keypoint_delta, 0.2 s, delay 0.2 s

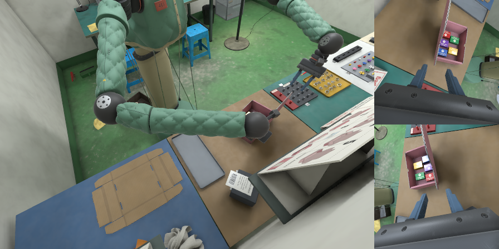R 236 670 416, 30 86 41, 70 10 -71, 46. L 498 669 678, -42 86 -29, -70 -10 71, 46. Base. Camera 905, -7 81 58, 100 9 0

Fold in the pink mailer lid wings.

R518544522521504479480498521 L481544481518503481480498519 B500500500
